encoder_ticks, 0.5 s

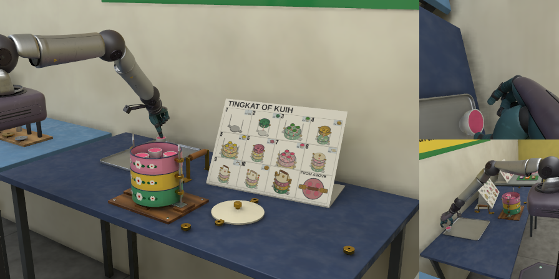R joints 12 91 34 47 12 9 -86, 791 90 61, 29 -9 -95, 68 72 14, 32, tips 15 14 124, 15 79 125, 6 44 74, -10 40 66, -21 39 59. Torso joints 835. Base. Camera -689 -1319 659, 75 59 -30, 61 -79 -1
2187,3080,2433,2586,2188,2148,1073,32,15,14,124,15,79,125,6,44,74,-10,40,66,-21,39,59,835,0,0,2048

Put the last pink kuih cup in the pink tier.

2191,3082,2436,2590,2186,2145,1068,33,15,15,124,15,79,125,6,44,75,-10,40,66,-21,39,60,835,0,0,2048
